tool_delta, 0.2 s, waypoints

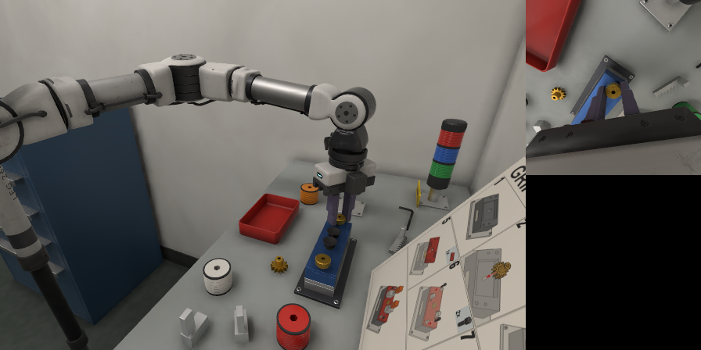R 152 335 483, 0 100 0, 93 0 37, 25. Base. Camera 409, -1 44 90, 100 2 0

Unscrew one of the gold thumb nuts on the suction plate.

R500500500500500477475 B500500500
